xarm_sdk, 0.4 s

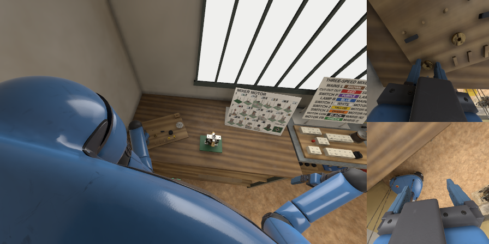R 452 -441 202, 0 0 -100, 0 -100 0, 94. L 287 467 29, 0 0 -100, 24 -97 0, 36. Base. Head 30 58. Camera 90 34 922, 46 27 -85, 50 -87 0
right.set_servo_cartesian([451.7, -440.8, 201.6, -180.0, 0.0, 0.0])
right.set_gripper_position(850)
left.set_servo_cartesian([286.8, 467.4, 29.1, -179.9, 0.0, 13.8])
left.set_gripper_position(325)
base.move(0.0, 0.0, 0.0)
head.move(30.0, 58.0)

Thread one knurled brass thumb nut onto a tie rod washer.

left.set_servo_cartesian([286.9, 467.4, 29.0, -179.9, 0.0, 13.8])
left.set_gripper_position(0)
base.move(0.1, 0.0, 0.0)
